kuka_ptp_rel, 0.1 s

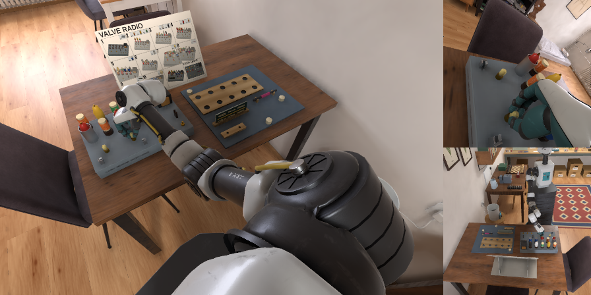R joints 38 8 68 31 -73 -40, 624 -234 81, 4 1 -100, 82 58 4, 4, tips 16 38 124, 24 56 125, 6 57 124, -10 44 56, -22 42 51. Torso joints 357. Base. Head -49 53. Camera 53 -59 699, 38 -46 -81, -75 -66 2

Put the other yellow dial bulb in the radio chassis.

PTP_REL {A1 0.01, A2 0.01, A3 -0.05, A4 0.03, A5 0.04, A6 -0.03}
GRIP(0.0)
SET_thumb({thumb_x -0.9, thumb_y 1.8, thumb_z -1.2})
